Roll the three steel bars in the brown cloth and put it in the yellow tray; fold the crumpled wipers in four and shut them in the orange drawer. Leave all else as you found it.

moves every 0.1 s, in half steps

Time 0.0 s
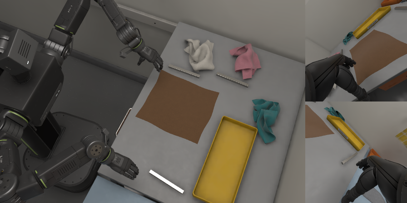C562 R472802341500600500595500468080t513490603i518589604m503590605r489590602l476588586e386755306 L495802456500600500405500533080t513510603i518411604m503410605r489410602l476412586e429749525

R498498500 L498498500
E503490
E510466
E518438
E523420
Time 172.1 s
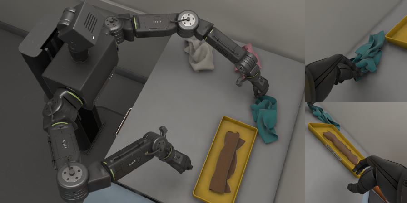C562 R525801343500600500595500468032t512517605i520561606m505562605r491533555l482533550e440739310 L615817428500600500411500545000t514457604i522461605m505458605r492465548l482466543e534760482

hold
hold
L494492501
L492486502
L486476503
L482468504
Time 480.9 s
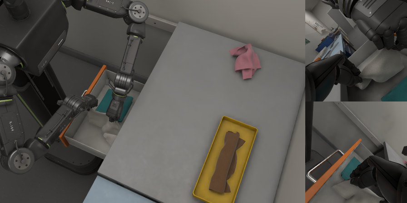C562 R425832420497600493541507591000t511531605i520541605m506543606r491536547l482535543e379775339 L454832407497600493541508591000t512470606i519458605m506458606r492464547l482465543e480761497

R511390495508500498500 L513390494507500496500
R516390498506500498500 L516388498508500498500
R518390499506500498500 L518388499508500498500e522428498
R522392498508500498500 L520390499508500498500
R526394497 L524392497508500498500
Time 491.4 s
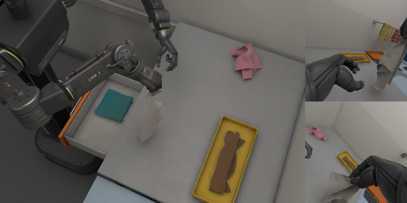C562 R499739392500600500597500476000t511531605i520540605m506543606r491536547l482535543e415696351 L510771435462557427411500545028t513481604i520441605m505440605r492466555l482468551e471734543

hold
hold
hold
hold
hold
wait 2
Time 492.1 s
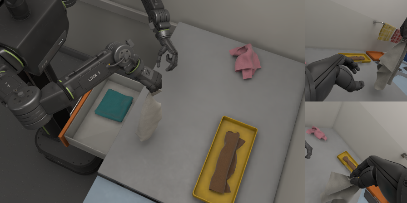C562 R499739392500600500597500476000t511531605i520540605m506543606r491536547l482535543e415696351 L510771435462557427411500545028t513481604i520441605m505440605r492466555l482468551e471734543

hold
hold
hold
hold
hold
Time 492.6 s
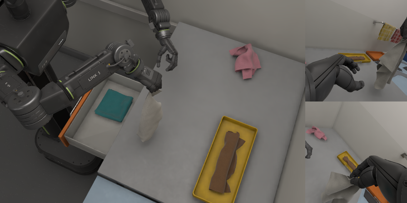C562 R499739392500600500597500476000t511531605i520540605m506543606r491536547l482535543e415696351 L510771435462557427411500545028t513481604i520441605m505440605r492466555l482468551e471734543

hold
hold
hold
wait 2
R498498499500496500500 L495496495501498502500
R498498499500490500500 L493494491499498504500
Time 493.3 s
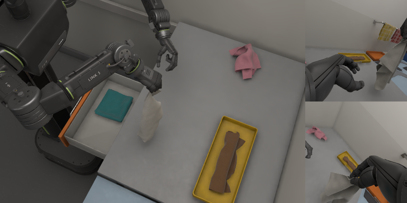C562 R499739392500600500597500477000t511531605i520540605m506543606r491536547l482535543e415696351 L510771435462557427411499545028t513481604i520441605m505440605r492466555l482468551e471734543

R498498499500480500500 L490490486496496509500
R496500499500472500500 L488488480496494514500
R496500499500466500500 L485484477495492518500
R496500499500466500500 L485484475495490518500
R498498499500464500500 L485482475495490518500
